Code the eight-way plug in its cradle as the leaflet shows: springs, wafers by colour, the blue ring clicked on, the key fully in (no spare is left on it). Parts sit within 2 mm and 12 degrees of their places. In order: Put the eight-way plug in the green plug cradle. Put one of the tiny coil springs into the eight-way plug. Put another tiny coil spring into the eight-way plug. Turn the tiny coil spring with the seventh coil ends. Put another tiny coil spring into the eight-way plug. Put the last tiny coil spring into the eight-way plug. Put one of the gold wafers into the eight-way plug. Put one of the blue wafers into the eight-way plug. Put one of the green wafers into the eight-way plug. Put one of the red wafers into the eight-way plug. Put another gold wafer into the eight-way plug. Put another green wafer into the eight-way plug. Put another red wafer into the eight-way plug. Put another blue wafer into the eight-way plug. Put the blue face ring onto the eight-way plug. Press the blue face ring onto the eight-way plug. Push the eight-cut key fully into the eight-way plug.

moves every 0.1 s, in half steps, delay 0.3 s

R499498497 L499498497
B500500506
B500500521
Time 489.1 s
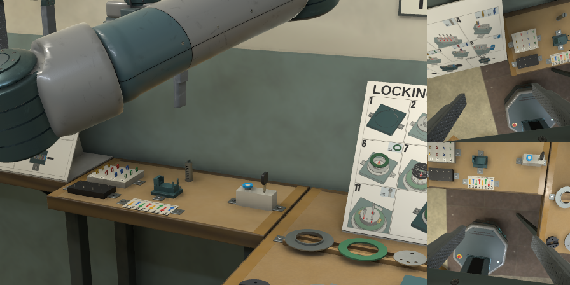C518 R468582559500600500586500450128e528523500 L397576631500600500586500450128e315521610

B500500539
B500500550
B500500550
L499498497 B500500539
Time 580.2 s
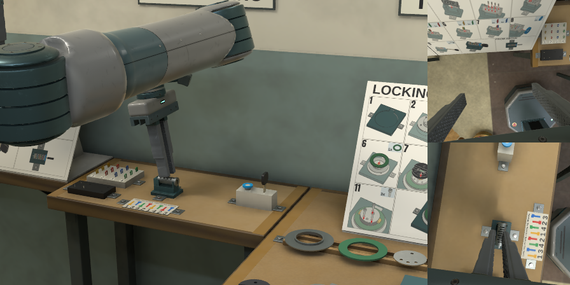C518 R471639617516598493457500410013e501550549 L368576632500600500594500465128e291520597

R424480497
R396486496e440492536
R376494496
R367502497
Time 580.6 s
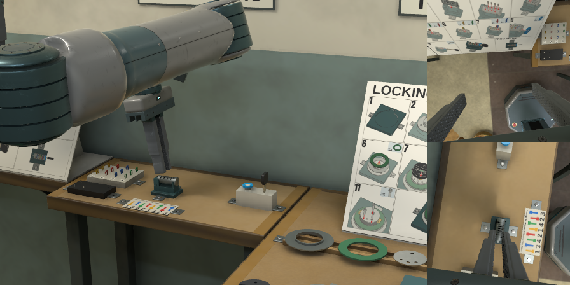C518 R466636617516598493457500410013e498549550 L368576632500600500594500465128e291520597

R365508496
R367518497
R383530495
R409540495
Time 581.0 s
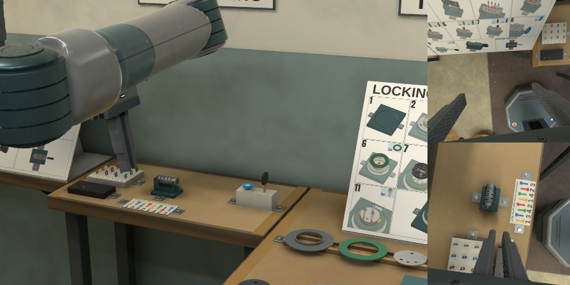C518 R444636617516598492457500410013e486548557 L368576632500600500594500465128e291521597

R443540496
R473532497
R490522498
R499512497
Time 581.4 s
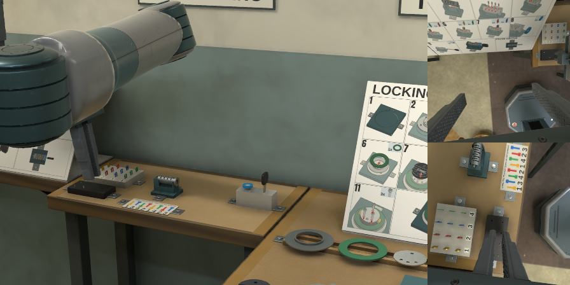C518 R428641617516598492457500410013e476552561 L368576632500600500594500465128e291521597

R501506498
hold
R501500498
R501498498500500500497
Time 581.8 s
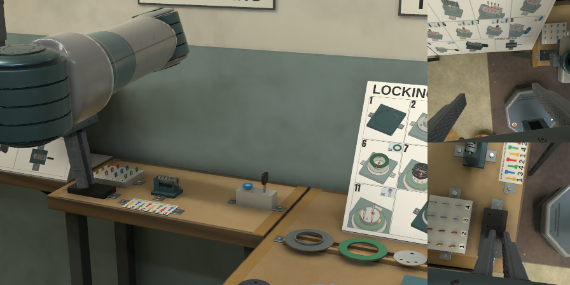C518 R426645617516598492457500410013e473555563 L368576632500600500594500465128e291520597

hold
R501498498500500500497
hold
R502498496500500500497
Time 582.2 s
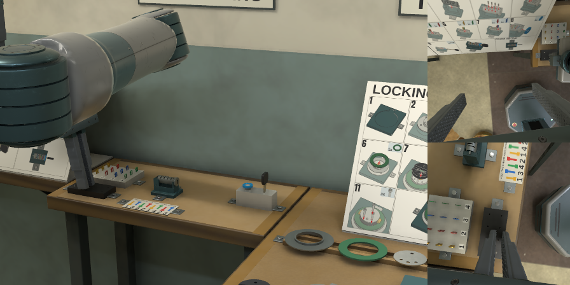C518 R426645617516598492457500410010e473555563 L368576632500600500594500465128e291521597

hold
hold
hold
hold
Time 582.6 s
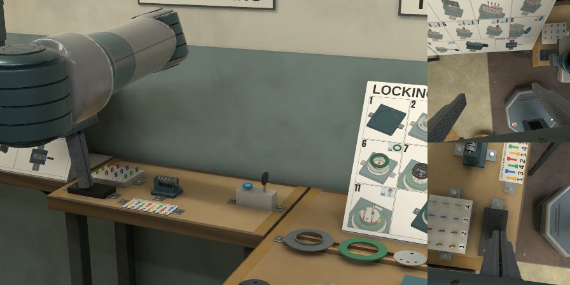C518 R426645617516598492457500410002e472555563 L368576632500600500594500465128e291521597

hold
hold
R503498497
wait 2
R502490496
R503482497
R512468496
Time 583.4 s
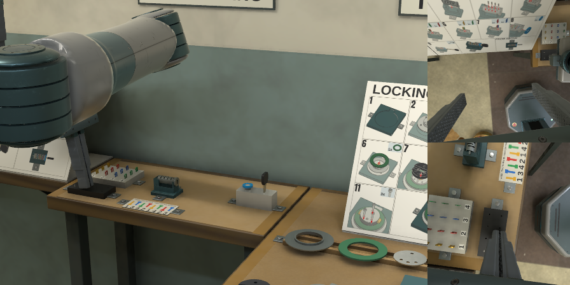C518 R426645617516598492457500410002e473555562 L368576632500600500594500465128e291521597

R528458496
R554452494
R584456491
R605464491
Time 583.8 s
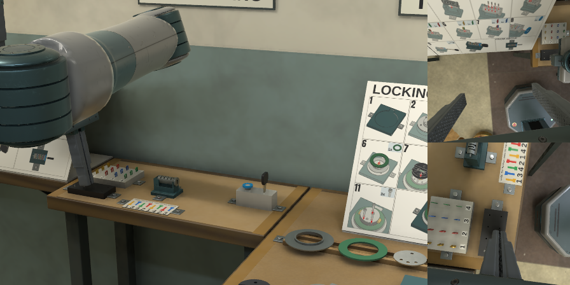C518 R427642617516598492457500410002e475553562 L368576632500600500594500465128e291521597

R616474492
R619484490
R619490490
R617498490e565496462
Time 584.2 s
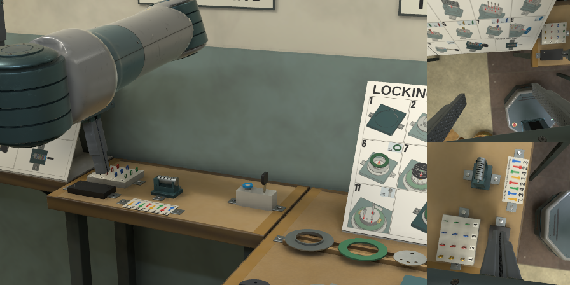C518 R441635616516598492457500410002e486548557 L368576632500600500594500465128e291521597

R612506490500500500500e558500465
R593514491
R568518493
R539516494
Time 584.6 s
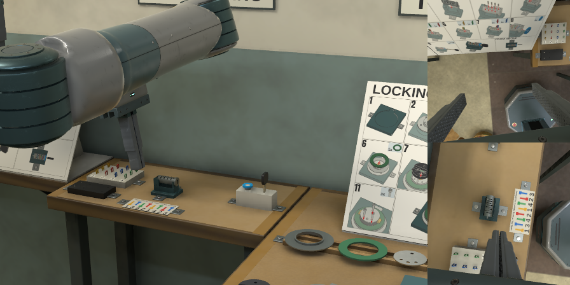C518 R460634614516598492457500410002e498547550 L368576632500600500594500465128e291521597

hold
hold
hold
R501498498
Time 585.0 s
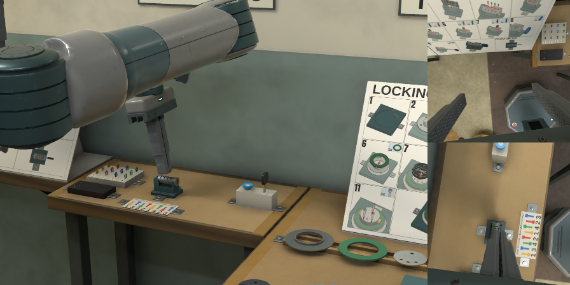C518 R471637614516598492457500410002e503549547 L368576632500600500594500465128e291521597

hold
R501500498
R502504496
R502506496
hold
R500502500
